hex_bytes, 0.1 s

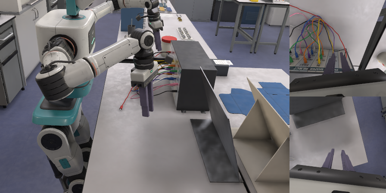R 40 521 838, 13 99 -6, -39 0 -92, 30. L 110 524 1533, 22 97 6, -27 0 96, 21. Base. Camera 1593, 3 48 87, 100 -5 0

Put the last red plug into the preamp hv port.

800800800800800800C4A8FC7267C97DC8476FDD6F800800800
